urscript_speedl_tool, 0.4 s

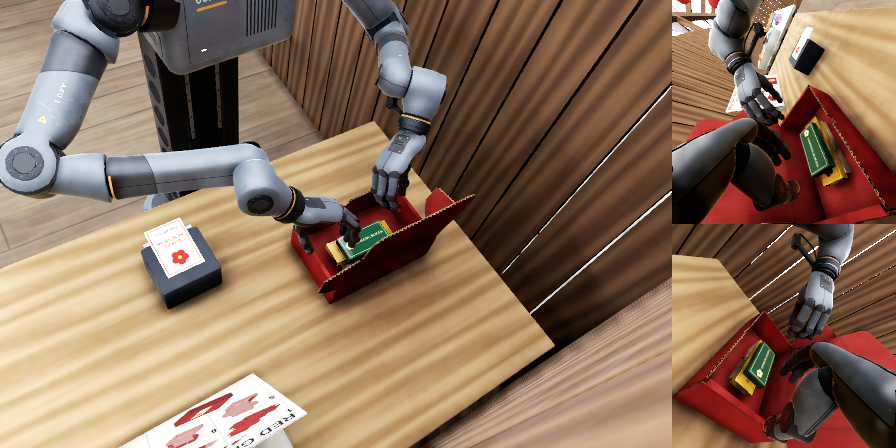R 117 924 536, 27 93 -25, 89 -14 44, 59, tips 17 9 123, 27 84 125, 6 85 124, -16 84 121. L 254 907 643, 29 88 -37, 70 6 71, 31, tips 17 -24 123, 26 -70 124, 6 -72 124, -15 -72 121. Base. Camera 1055, 12 84 52, 99 -14 0

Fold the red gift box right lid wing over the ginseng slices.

speedl(in_tool([-0.048, -0.090, -0.014, -0.26, -0.35, -0.56]), a=5) # right
rq_move(97) # right
set_thumb([0.000, 0.000, 0.000]) # right
set_index([0.000, 0.000, 0.000]) # right
set_middle([0.000, 0.000, 0.000]) # right
set_ring([0.000, 0.000, 0.000]) # right
speedl(in_tool([0.022, -0.035, 0.023, -0.14, 0.42, -0.32]), a=5) # left
rq_move(162) # left
set_thumb([0.000, 0.000, 0.000]) # left
set_index([0.000, 0.000, 0.000]) # left
set_middle([0.000, 0.000, 0.000]) # left
set_ring([0.000, 0.000, 0.000]) # left
set_base([0.000, 0.000, 0.000])
